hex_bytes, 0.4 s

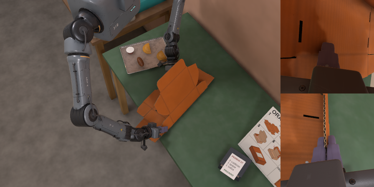R 27 1583 757, 71 57 42, 70 -50 -51, 6. L 98 1599 1045, 5 62 -78, -64 -58 -50, 0. Base. Camera 1618, -6 85 53, 100 7 0

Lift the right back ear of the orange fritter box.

7F28218048FA819B3491E800800800800800800FF8800800800
